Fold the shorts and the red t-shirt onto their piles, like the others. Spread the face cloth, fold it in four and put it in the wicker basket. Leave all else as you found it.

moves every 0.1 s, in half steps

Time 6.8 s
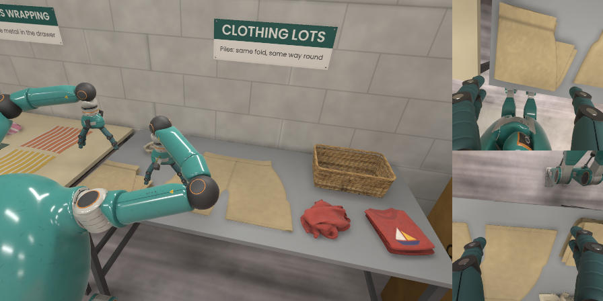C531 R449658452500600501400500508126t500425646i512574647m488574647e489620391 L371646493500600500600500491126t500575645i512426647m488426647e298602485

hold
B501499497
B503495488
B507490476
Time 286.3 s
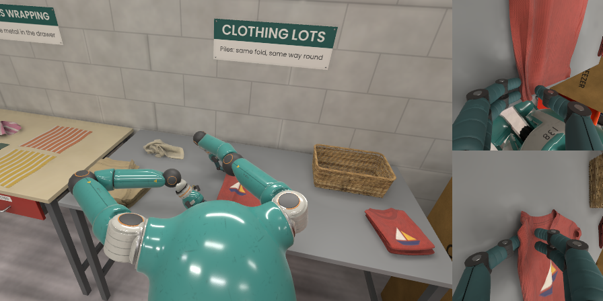C531 R514698530566576498572437472026t500478645i512521646m488521646e514648467 L493698442565575485573434483026t500522645i512479646m488479646e384647429

Rt500492500i500507500m500507500 Lt500507501i500493501m500492501
Rt500499500i500502500m500502500 Lt500501500m500498500
Rt500500501 Li500501500m500501500
hold
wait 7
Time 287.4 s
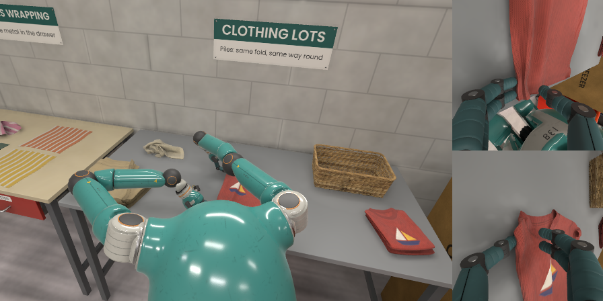C531 R514698530565576498572437472033t500475645i512525647m488525646e514648467 L493698442565575485573434483033t500526645i512475647m488475647e384647429

R492502503502498505500e513488510 L492500503501500503500
R485502504505498509500e525476518 L483500503501500507500
R482502505506498511500t500497501 L480498504502500510500
R483502503506496511500 L480500504502498510500
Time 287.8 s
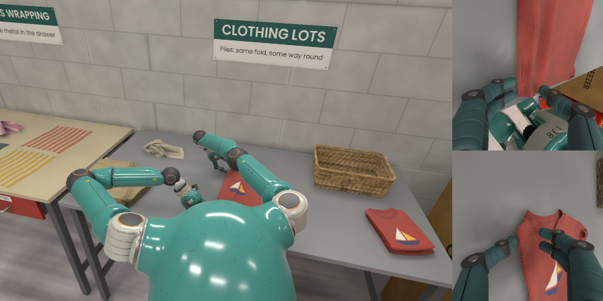C531 R511698531561580502577443471032t500476645i512525647m488525646e519644470 L490698443561578486576438483033t500526645i512475647m488475647e383645429

R481502502506496511500 L480500506502498510500
R483502503504498511500 L480500504501500507500
R490502502t500496501 L488500503500500504500
R497502501501500503500
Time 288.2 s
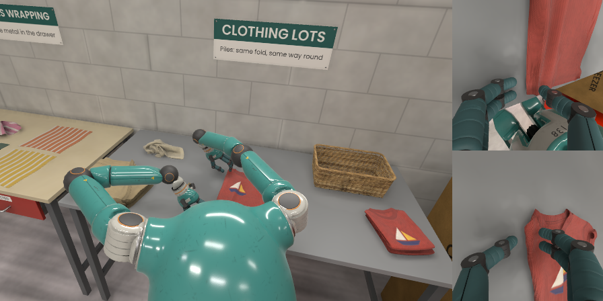C531 R508698532556583505580448471032t500476645i512525647m488525646e523640472 L486698444557581487579441483033t500526645i512475647m488475647e382643428

hold
hold
R496488500499496506500t500491500i500504500m500503500 L500486500501498507500t500504500i500495500m500496500
R489472499500492513500t500487500i500507500m500507500 L497470503500496513500t500507500i500493500m500493500
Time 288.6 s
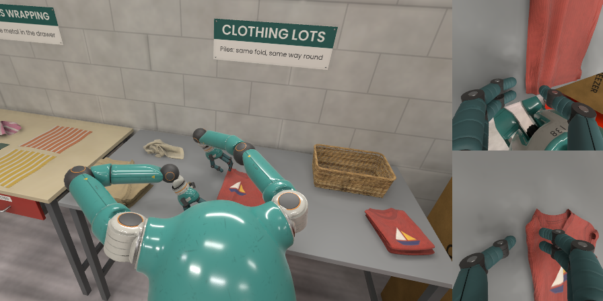C531 R507696532552585506583451472038t500471646i512526647m488526646e525638473 L486696444554583488581444483036t500527645i512474647m488474647e383642428

R487454494499490522500t500491500 L491456505502494521500
R488446488498488528500t500498500 L485448509502492525500
R490446484497486530500t500502500 L479448512501492527500
R495454478496484527500 L475454517500490524500
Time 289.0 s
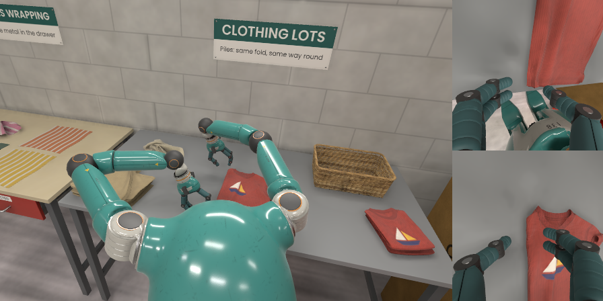C531 R504685529534594510593468482049t500466646i512532647m488532646e539626475 L482685446539592492591460488047t500533645i512469647m488468647e386631431

R501460465494480523500 L465460524497484521500
R505462452491478520500 L455464530497480516500e496460485
R508466433489478515500 L445468539498480514500
R512470422489476515500e576468488 L437468546498478514500
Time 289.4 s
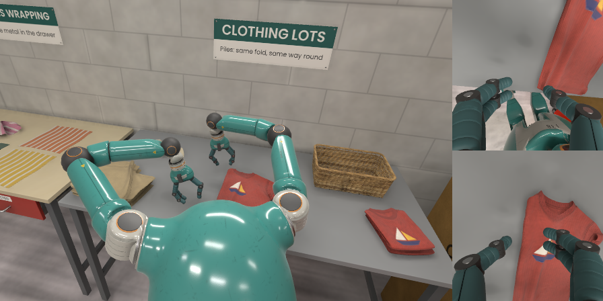C531 R505678516519598508598481500048t500467646i512532647m488532646e557619475 L471677453528596495596472503047t500533645i512468647m488468647e386623428

R512472411488476517500 L432472553498478514500
R513474405488478517500 L430476556497478516500
R511480404489478515500 L432482557497480516500
R507486407489478515500 L437484557498480514500
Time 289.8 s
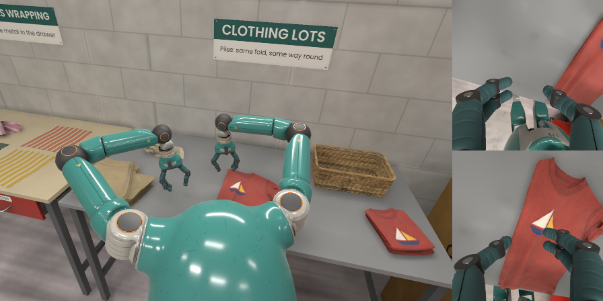C531 R507672496506600504598493518048t500467646i512532647m488532646e573614471 L456672466518598496597483519047t500533645i512468647m488468647e384619425

R500492412490478513500 L443490553499480513500
R496496417491480509500e527494488 L449496549499482511500
R489500423496482505500e510488492 L453500549500484509500
R482500424497484501500 L456500548500484509500
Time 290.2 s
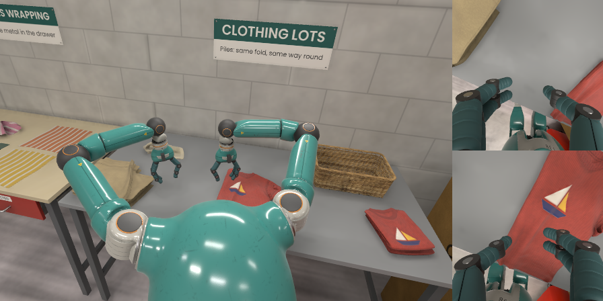C531 R506672478500600501595500533048t500467646i512532647m488532646e580612468 L444671477512599497594490532047t500533645i512468647m488468647e384619426

R475500425498486499500 L459500547501484507500
R470502427498486499500 L459502547501486507500
R463502428500486500500 L461504548499486506500e513496510
R457502430500486500500 L463502547502486505500
